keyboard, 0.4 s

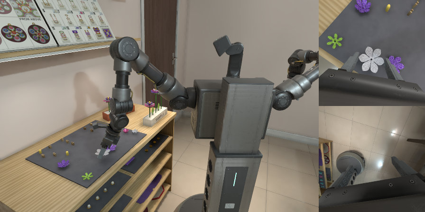R 884 470 1296, 0 100 0, 100 0 1, 110. L -273 596 845, -45 89 5, 5 -3 100, 72. Base. Camera 654, 0 38 92, 100 -1 0

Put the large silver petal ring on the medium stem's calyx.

L> a10 r20 w80 i8 e12 l4 x4
